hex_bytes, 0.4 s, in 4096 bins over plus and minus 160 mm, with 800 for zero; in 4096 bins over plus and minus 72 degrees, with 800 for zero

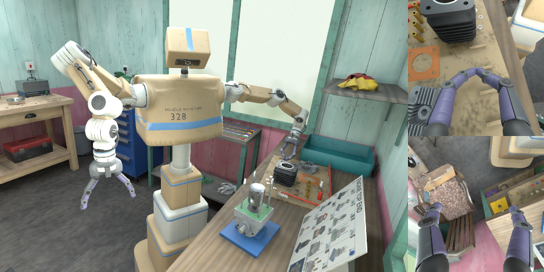R -276 476 629, 0 100 0, 88 0 48, 126, tips 0 -74 146, 0 74 147. L 529 604 1271, -39 76 -53, -80 0 59, 0, tips 0 8 146, 0 -7 147. Base. Camera 1519, 2 36 93, 100 -6 0

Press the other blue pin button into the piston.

80C7FB7FE800800800000800800800800800800A0291052F81D6847B8FF18007F37FA80081A7E9800800800
